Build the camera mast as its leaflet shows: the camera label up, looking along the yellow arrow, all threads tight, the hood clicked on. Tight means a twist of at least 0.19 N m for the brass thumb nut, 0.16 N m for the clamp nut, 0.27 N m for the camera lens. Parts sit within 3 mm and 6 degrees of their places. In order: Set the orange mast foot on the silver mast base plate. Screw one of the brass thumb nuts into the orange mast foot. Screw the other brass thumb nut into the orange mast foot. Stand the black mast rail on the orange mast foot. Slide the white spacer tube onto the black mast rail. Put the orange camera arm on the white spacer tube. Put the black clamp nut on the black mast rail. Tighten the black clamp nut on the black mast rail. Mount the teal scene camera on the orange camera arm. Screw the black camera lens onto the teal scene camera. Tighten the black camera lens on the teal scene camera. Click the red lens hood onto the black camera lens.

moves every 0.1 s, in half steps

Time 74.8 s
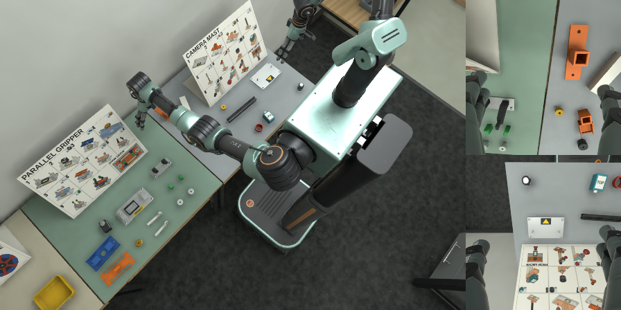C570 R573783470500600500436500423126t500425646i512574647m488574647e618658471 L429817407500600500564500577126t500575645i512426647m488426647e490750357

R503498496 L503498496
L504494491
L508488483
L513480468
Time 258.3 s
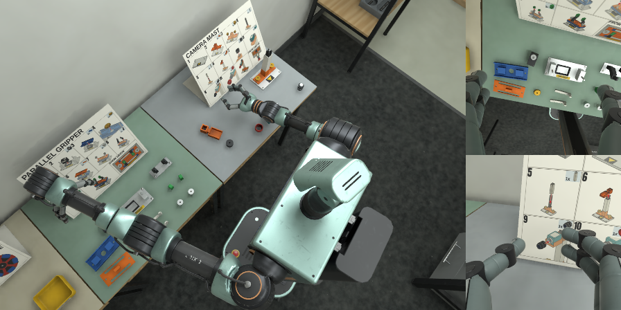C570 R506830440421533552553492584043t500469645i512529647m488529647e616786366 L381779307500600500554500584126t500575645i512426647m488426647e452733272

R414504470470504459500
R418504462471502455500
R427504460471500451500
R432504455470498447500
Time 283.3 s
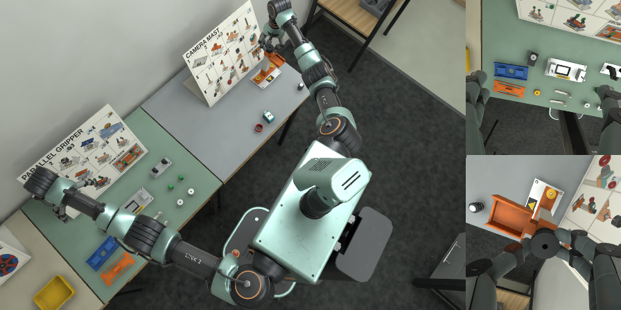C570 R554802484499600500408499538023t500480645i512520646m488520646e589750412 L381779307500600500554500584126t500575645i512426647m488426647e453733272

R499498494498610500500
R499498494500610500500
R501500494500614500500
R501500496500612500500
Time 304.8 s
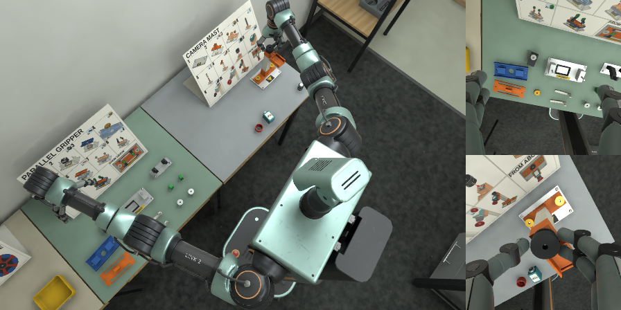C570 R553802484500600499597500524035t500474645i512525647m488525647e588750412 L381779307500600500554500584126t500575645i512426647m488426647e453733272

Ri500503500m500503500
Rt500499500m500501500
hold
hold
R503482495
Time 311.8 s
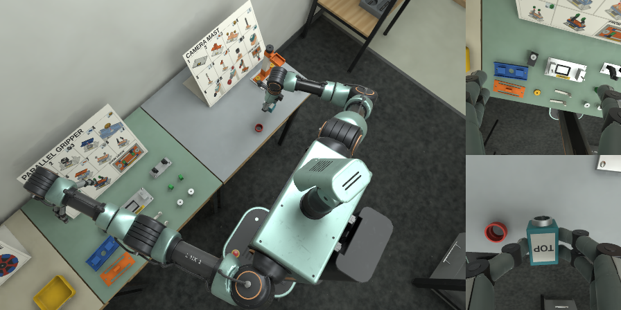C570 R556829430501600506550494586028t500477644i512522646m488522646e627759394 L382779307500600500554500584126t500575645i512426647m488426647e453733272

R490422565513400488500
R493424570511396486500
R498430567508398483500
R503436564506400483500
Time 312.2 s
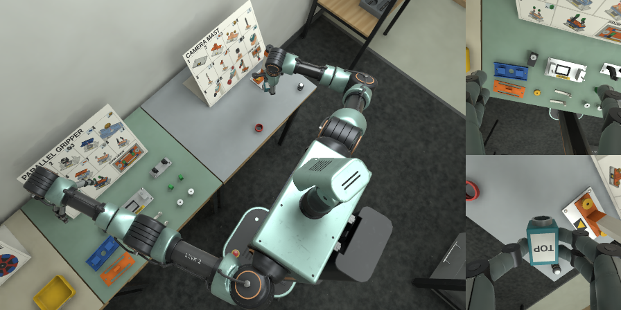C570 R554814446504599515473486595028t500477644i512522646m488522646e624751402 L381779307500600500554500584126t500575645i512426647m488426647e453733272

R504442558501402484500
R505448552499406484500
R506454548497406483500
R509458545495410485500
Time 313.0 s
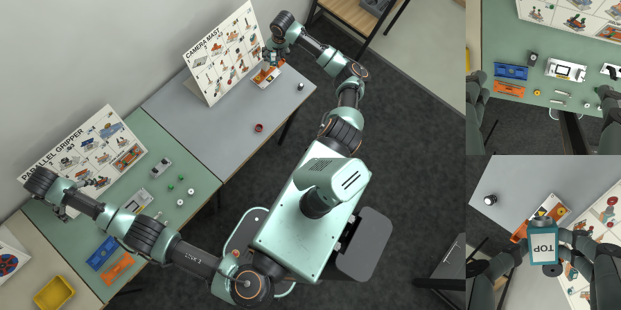C570 R558796468502599511401503489028t500477644i512522646m488522646e616746408 L381779307500600500554500584126t500575645i512426647m488426647e453733272

R528472532491414496500
R527478526488416498500
R525488519488422499500
R516506510491442502500
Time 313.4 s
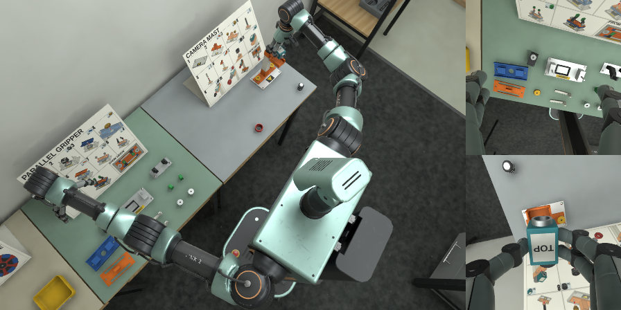C570 R563793474498600502424500436028t500477644i512522646m488522646e613744411 L381779307500600500554500584126t500575645i512426647m488426647e453733272

R512516502494462501500
R506514499498482500500
R503508496
hold
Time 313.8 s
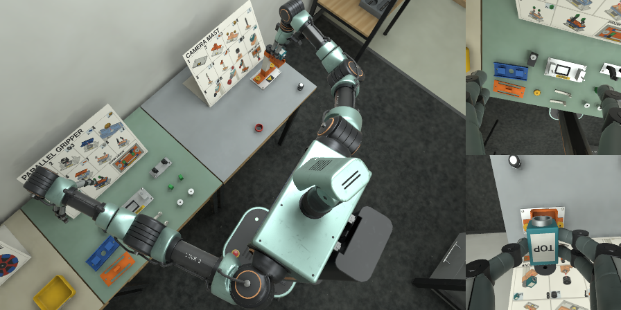C570 R564796475498600499432498427028t500477644i512522646m488522646e611746410 L381779307500600500554500584126t500575645i512426647m488426647e453733272

R501498494
R501498496500500500500
hold
hold
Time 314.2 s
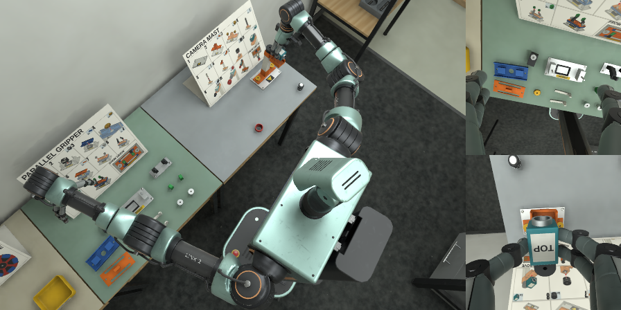C570 R564797475498600499432498427028t500477644i512522646m488522646e611746410 L381780307500600500554500584126t500575645i512426647m488426647e453733272

hold
hold
R503494495
R504494493
hold
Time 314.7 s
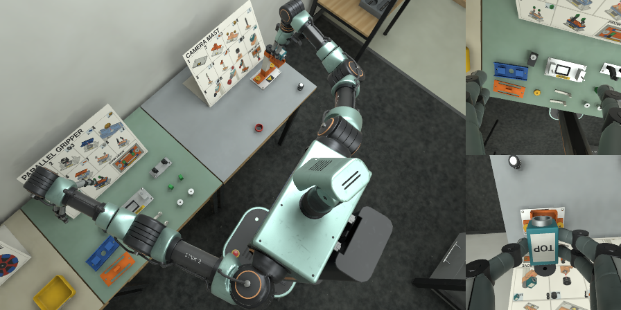C570 R564796475498600499432498427028t500477644i512522646m488522646e612746410 L381779307500600500554500584126t500575645i512426647m488426647e453733272

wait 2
R501498496
R499502496
R499506494500502502500
R501506494
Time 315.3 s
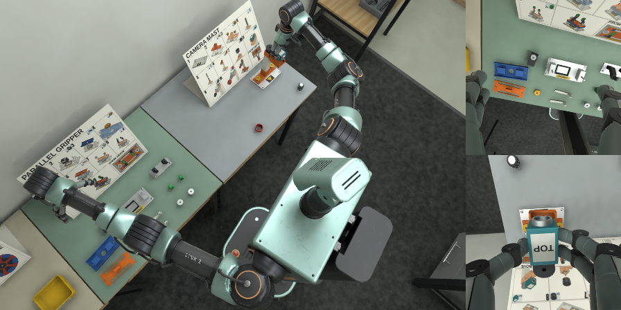C570 R564797475498600499432498427028t500477644i512522646m488522646e611746410 L381780307500600500554500584126t500575645i512426647m488426647e453733272

R503506496498502500500
R501508496498502500500
R499508496500502502500
R501508494
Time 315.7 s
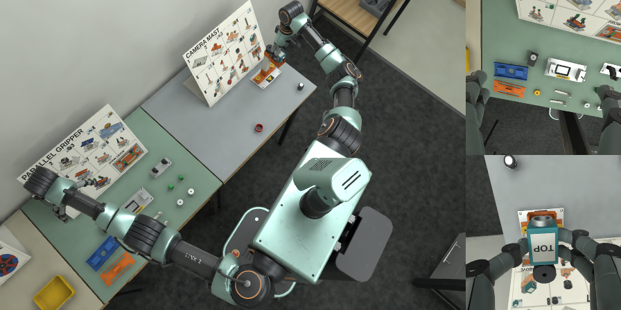C570 R563800475497600498431496428028t500477644i512522646m488522646e611747410 L381780307500600500554500584126t500575645i512426647m488426647e453733272

R501506494500502500500
R501506496
R501508496
R501508496
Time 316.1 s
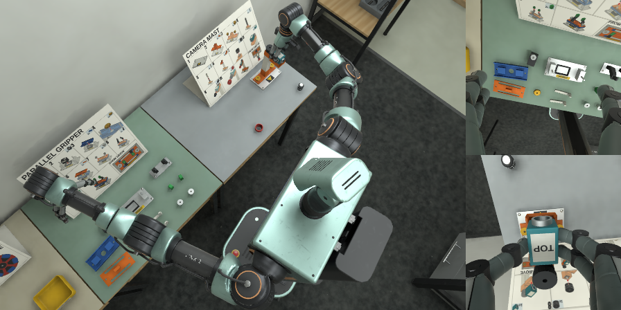C570 R563802474497600498430496429028t500477644i512522646m488522646e610749409 L381779307500600500554500584126t500575645i512426647m488426647e453733272

R501506496
R501506496
R501506496
R503508495
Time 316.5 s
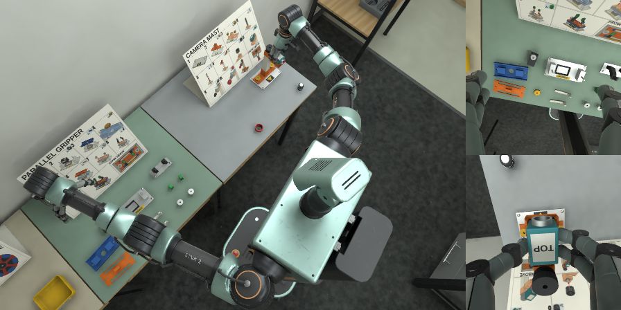C570 R563805474497600498430496429028t500477644i512522646m488522646e609750409 L381779307500600500554500584126t500575645i512426647m488426647e453733272

R503506496
R501502496
hold
R501498496
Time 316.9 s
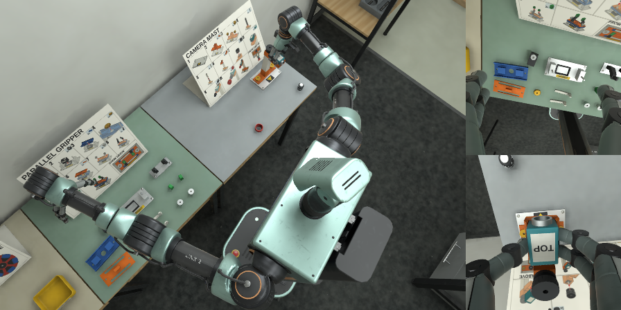C570 R563806474497600498430496429028t500477644i512522646m488522646e609750409 L381779307500600500554500584126t500575645i512426647m488426647e453733272

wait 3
Rt500515495i500486496m500486496
Rt500501500i500499500m500499500
Rt500499500i500501500m500501500
Rt500498500i500503500m500503500
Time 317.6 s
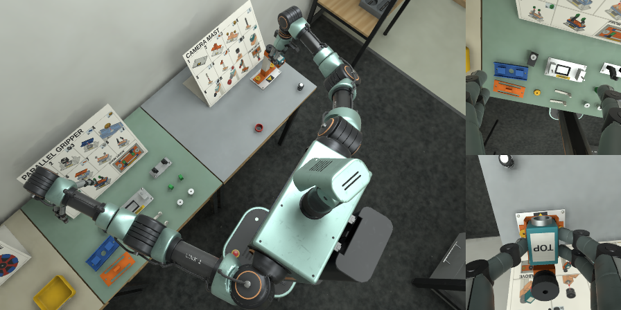C570 R563806474497600498430496429032t500475645i512524647m488523647e609750409 L381779307500600500554500584126t500575645i512426647m488426647e453733272

Rt500497500i500503500m500503500
Rt500496500i500505500m500506500
R501498496t500495500
Rt500497501m500503500
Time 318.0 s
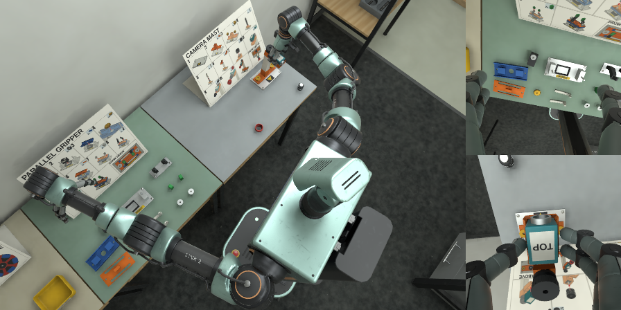C570 R563806474497600498430496429041t500470645i512528647m488529647e609750409 L381779307500600500554500584126t500575645i512426647m488426647e453733272

hold
hold
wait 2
R503482496
R503466496
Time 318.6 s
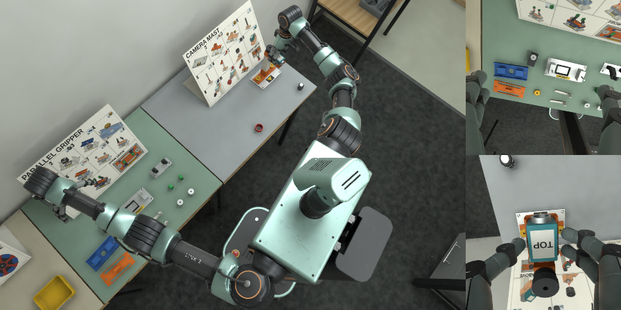C570 R564804474497600498430496429042t500470646i512529647m488529647e610750409 L381780307500600500554500584126t500575645i512426647m488426647e453733272

R498452489
R492446478
R480460457
R467478434
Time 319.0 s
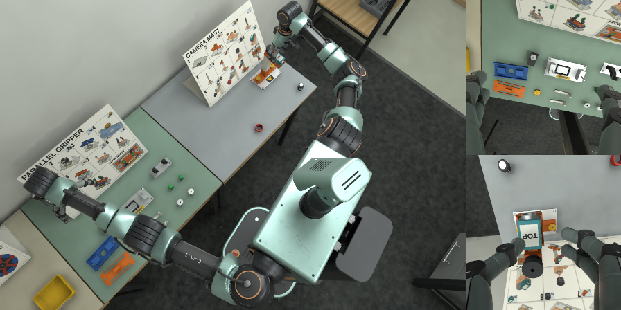C570 R560795468497600498430497429042t500470646i512529647m488529647e614745410 L381779307500600500554500584126t500575645i512426647m488426647e453733272

R458488418
R453492412
R452494410
R453496412
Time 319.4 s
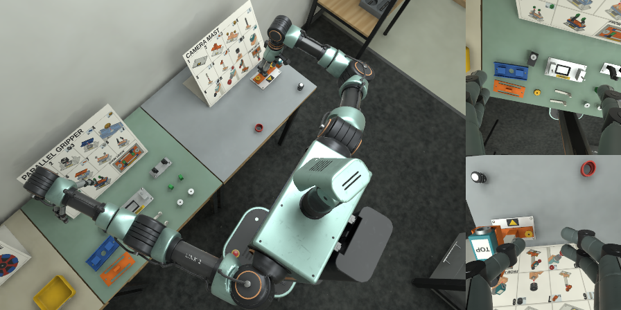C570 R550794450498600498430497429042t500470646i512529647m488529647e619743408 L381779307500600500554500584126t500575645i512426647m488426647e453733272

R455496415
R456496417
R467496436
R478496459500500502500
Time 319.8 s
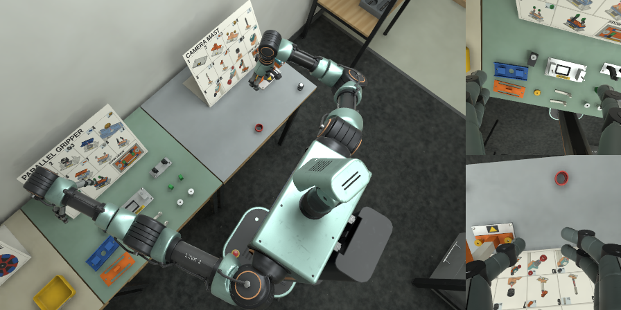C570 R541794434497600498430497429042t500470646i512529647m488529647e615751406 L381779307500600500554500584126t500575645i512426647m488426647e453733272

R490496478
hold
R503498496
hold
hold
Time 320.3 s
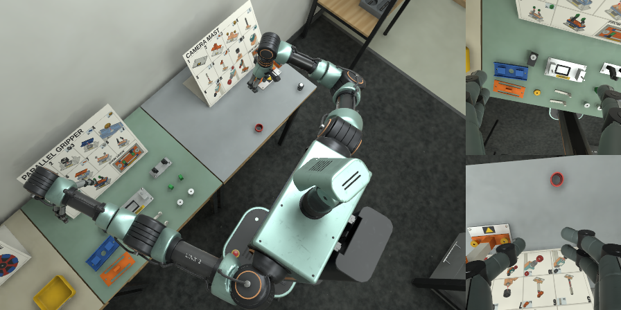C570 R540794433497600498430496429042t500470646i512529647m488529647e615753405 L381779307500600500554500584126t500575645i512426647m488426647e453733272

hold
hold
R502500498
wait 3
B500499498
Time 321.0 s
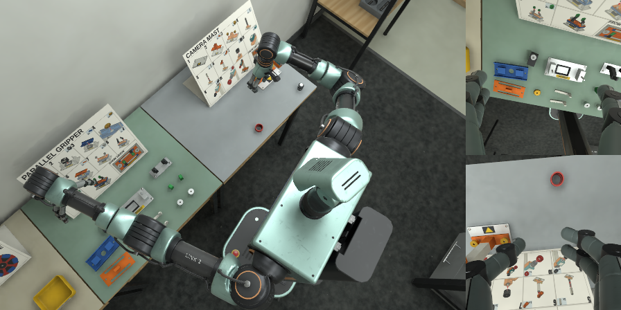C570 R540794433497600498430496429042t500470646i512529647m488529647e615753405 L381779307500600500554500584126t500575645i512426647m488426647e453733272

B500495491
B499489482
B499484473
B498479465
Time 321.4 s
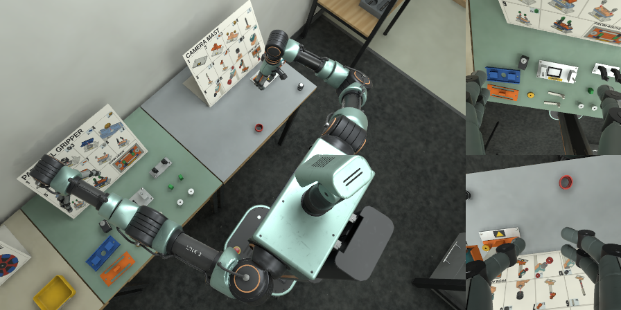C570 R550794437497600498426496432042t500470646i512529647m488529647e623753406 L385780319500600500558500581126t500575645i512426647m488426647e455733282

B498473456
B497468447
B496465441
B496462435
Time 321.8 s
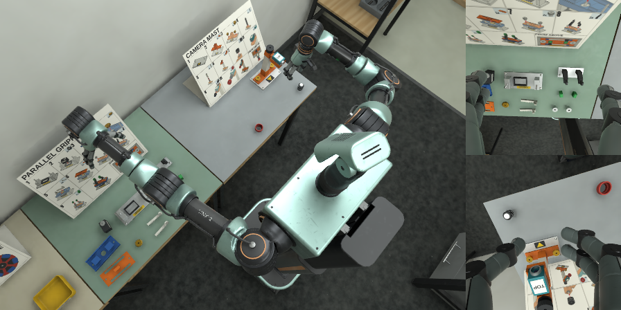C570 R584794449497600499417496445042t500470646i512529647m488529647e651753407 L402780359500600500570500571126t500575645i512426647m488426647e465733310

B496460431
B495456426
B494454423
B494454422
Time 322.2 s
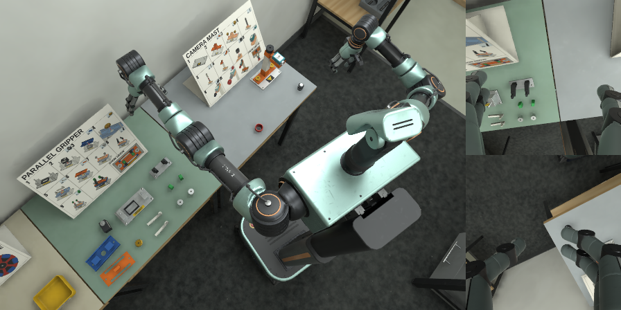C570 R634794456496600499406496465042t500470646i512529647m488529647e691753400 L437780409500600500584500554126t500575645i512426647m488426647e487733348

B494454421
B494453420
B494454421
B495456425
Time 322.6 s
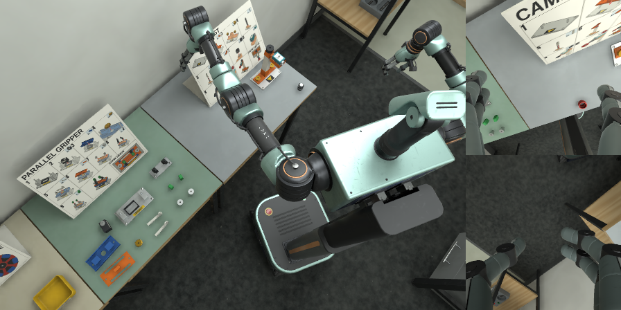C570 R689794451496600500401496488042t500470646i512529647m488529647e730753383 L486779452500600499595500532126t500575645i512426647m488426647e520733381

B495457427
B496461433
B496464439
B497468446
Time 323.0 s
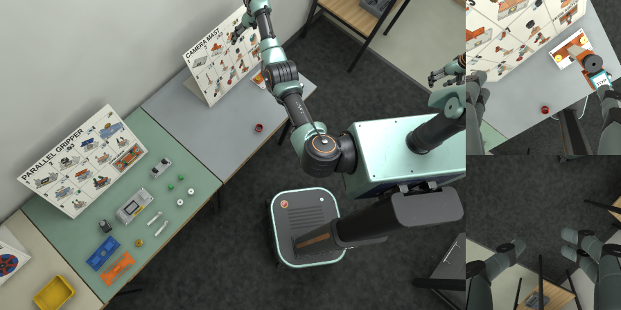C570 R734794436496600501401496510042t500470646i512529647m488529647e759753360 L537779480500600499599500511126t500575645i512426647m488426647e554733403

B497473454
B498477460
B499482469
B499488479
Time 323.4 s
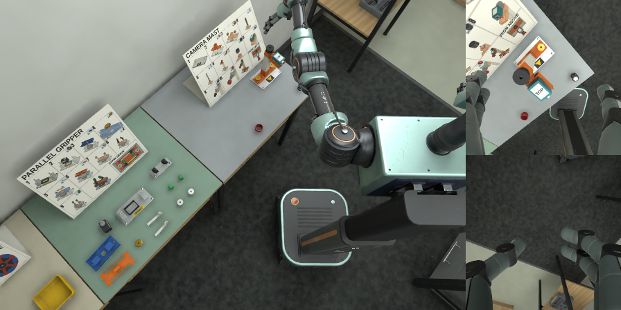C570 R759794422496600502402496522042t500470646i512529647m488529647e774753345 L568779490499600500600501499126t500575645i512426647m488426647e576733412

B499493488
hold
hold
hold
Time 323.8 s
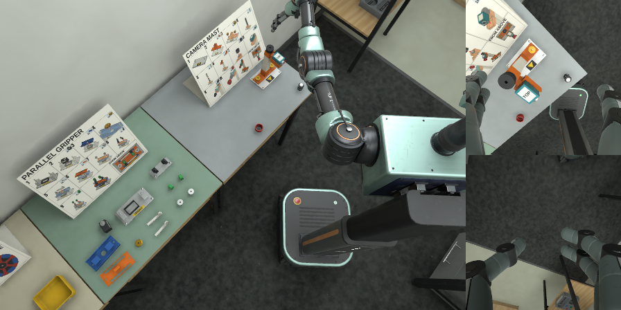C570 R762794420496600502403496524042t500470646i512529647m488529647e777753342 L573779492500600500600500497126t500575645i512426647m488426647e580733413

hold
hold
hold
hold
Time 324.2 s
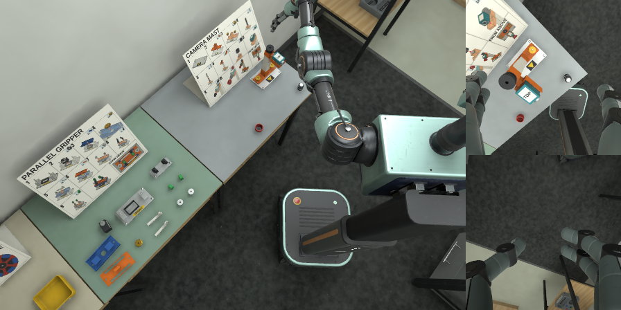C570 R762794420496600502403496524042t500470646i512529647m488529647e777753342 L573779492500600500600500497126t500575645i512426647m488426647e580733413

hold
hold
R480496498500498508500t500502499i500498499m500499499 L505508487t500493500i500507500m500507500
R461498500502494519500t500509498i500493499m500494499 L518520475500502500500t500488500i500512500m500512500
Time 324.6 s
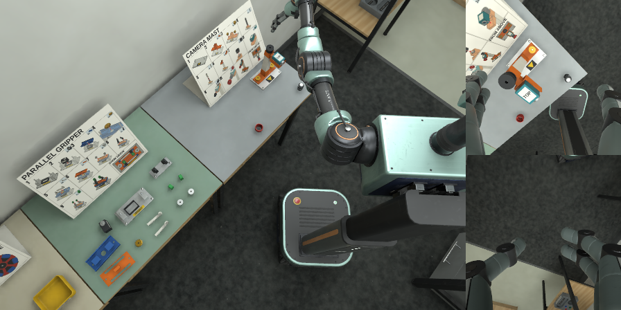C570 R761794420494600502403493523042t500470646i512529647m488529647e776753342 L573780491500600500600500497126t500574646i512428647m488428647e580735413

R436498501504490529500t500503500i500497500m500497500 L531542461500506500500t500489500i500512500m500512500
R416498503504488538500t500508498i500494499m500493499 L539560453500506500500t500491500i500511500m500511500
R405498504505486544500t500498500i500501500m500500501 L541576449500506500500t500493500i500511500m500511500
R403496506507486546500t500498500m500501500 L541580451500506500500t500494500i500511500m500511500
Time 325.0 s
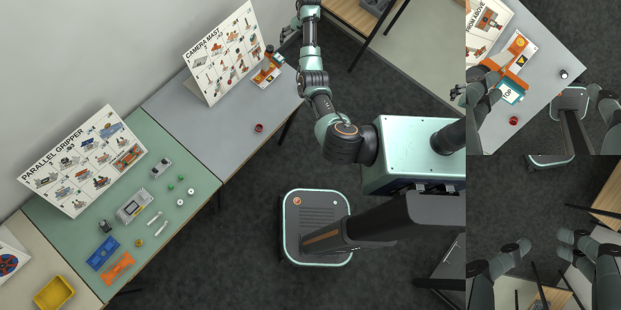C570 R743794421467595503407467514029t500477644i512523646m488523646e774758343 L582793483499600500600501492100t500560646i512443647m488443647e583755405

R403498506509488547500 L539584453498506500500t500494500i500511500m500511500
R403500504509488545500m500501500 L536584456498506498500t500494500i500511500m500511500
R403500504509488545500 L536588456500506498500t500493500i500511500m500511500
R405498504511490545500 L533586460500506500500t500492500i500511500m500511500
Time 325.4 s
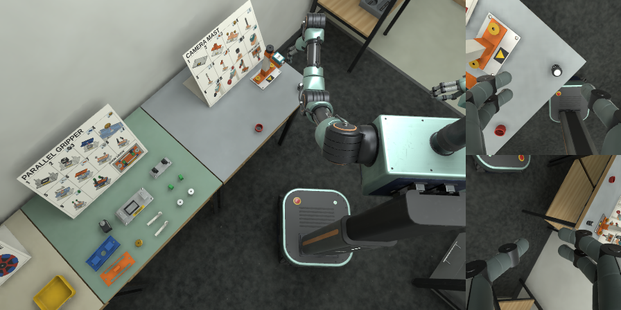C570 R721794422437577503423437503035t500473645i512525646m488526646e767767343 L590812473500600500599500488079t500553646i512456647m488456647e588769395

R403500506513490546500 L531588461500506500500t500491500i500512500m500512500
R401500506513490546500 L530588463500506500500t500491500i500512500m500512500
R403500506513492544500 L520576474t500491500i500512500m500512500
R399500505515492546500 L514566481t500491500i500506500m500506500
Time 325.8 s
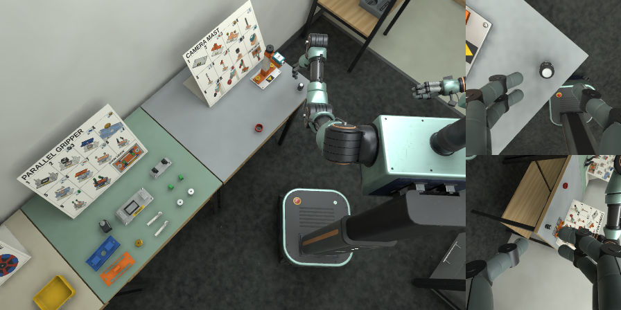C570 R699793424414551504449414491035t500473645i512525646m488526646e753779344 L597831466500600499599500484055t500542646i512470647m488470647e593777387

R401502504513494544500 L506542489t500489500i500505500m500505500
R403502506513496544500 L501520496t500488500
R403500506515496544500 L498508498t500497499i500505499m500505499
R407500505516496540500 Lt500488496i500510497m500510497
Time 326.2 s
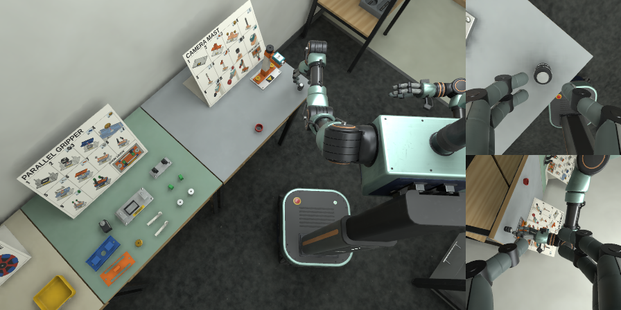C570 R677793425402518504482404480035t500473645i512525646m488526646e732790344 L598838465500600500599500484039t500531646i512475647m488475647e593778385

R428500503512498531500 Lt500496499i500502499m500502499
R451500502508500522500 Lt500488497i500505498m500505498
R476498499504500511500 Lt500501502i500494502m500494502
hold
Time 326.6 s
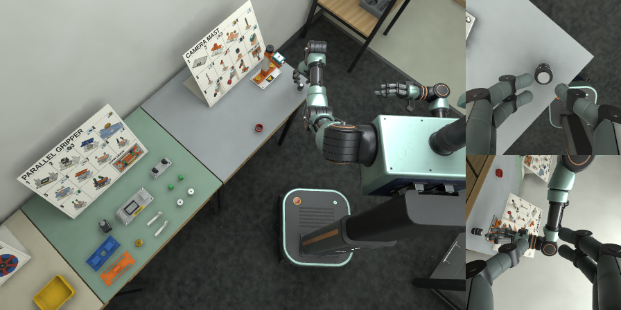C570 R665793426400500503499403474035t500473645i512525646m488526646e720793344 L598838465500600500599500484025t500522644i512480645m488480645e593778385

hold
Li500498500m500498500
Lt500501500
hold
R500500498 L500496500
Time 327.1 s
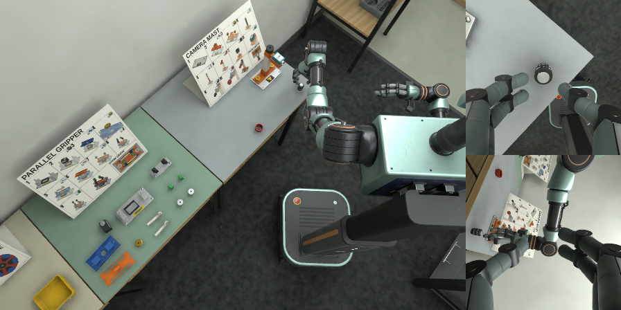C570 R665793426400500503499403474035t500473645i512525646m488526646e720793344 L598838465500600500599500484035t500526646i512475646m488475646e593778385

L500496502
L500498500
hold
R500498498
hold
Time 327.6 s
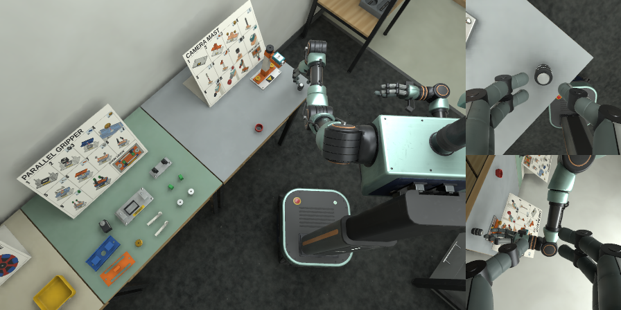C570 R665793426400500503499403474035t500473645i512525646m488526646e720793344 L598838465500600500599500484035t500527646i512475646m488475646e593777386

L500504498
L500516498500502498500
L500530498
L501540496
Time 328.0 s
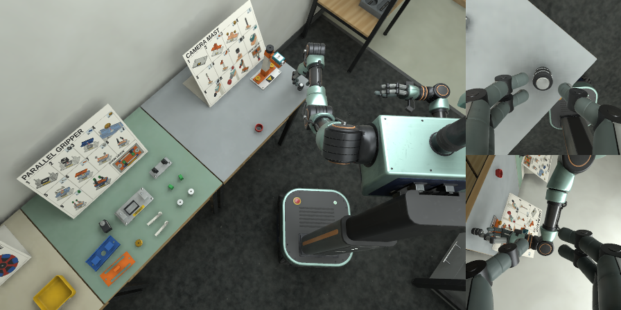C570 R665793426400500503499403474035t500473645i512525646m488526646e720793345 L598843465501600500599499483035t500527646i512475646m488475646e593777386

L502536498
L500524498
L500512498
hold
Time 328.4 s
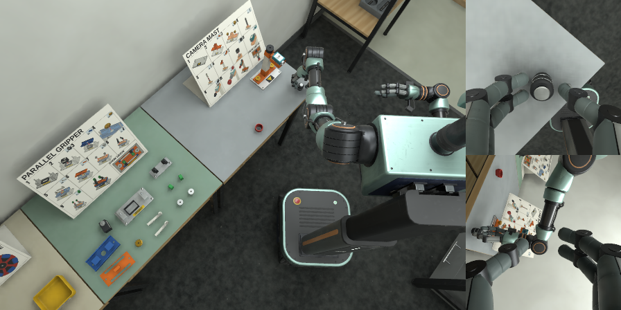C570 R665793426400500503499403474035t500473645i512525646m488526646e720793345 L598848465501600500599499483035t500527646i512475646m488475646e593776387

hold
Lt500495500i500504500m500504500
Li500505500m500505500
Lt500495500
Lt500495500i500505500m500505500
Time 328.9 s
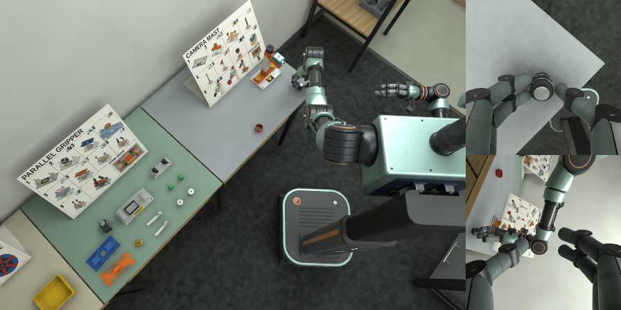C570 R665793426400500503499403474035t500473645i512525646m488526646e720793345 L598848465501600500599499483026t500522646i512479646m488479646e593777387

Lt500495500i500505500m500505500
Lt500495500i500505500m500505500
Lt500495498i500503499m500504499
Lt500484493i500511496m500512496
Lt500474486i500519491m500520491
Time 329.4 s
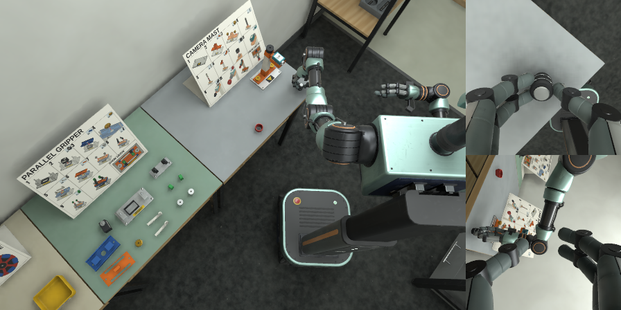C570 R665793426400500503499403474035t500473645i512525646m488526646e720793345 L598848465501600500599499483020t500518645i512482647m488481647e593777387

Lt500472485i500522490m500522490
Lt500472486i500522491m500523490
Lt500473486i500522491
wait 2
L498482498
